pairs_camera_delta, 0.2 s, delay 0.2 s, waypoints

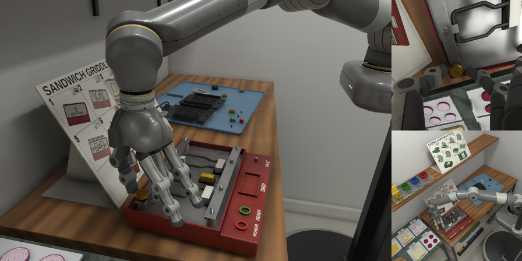R -106 116 601, -3 91 42, 82 26 -50, 33, tips 0 -29 176, 30 112 168, 0 27 177, -30 109 169. Base. Camera 1301, 3 -91 -42

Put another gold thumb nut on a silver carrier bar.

position x=+0 y=-8 z=-3 grip=+2 thumb thumb_x=+0 thumb_y=-1 thumb_z=+0 index index_x=+0 index_y=+6 index_z=-5 middle middle_x=+0 middle_y=+1 middle_z=+0 ring ring_x=+0 ring_y=+14 ring_z=-11 | base forward=+0 left=+0 turn_left=+0.0
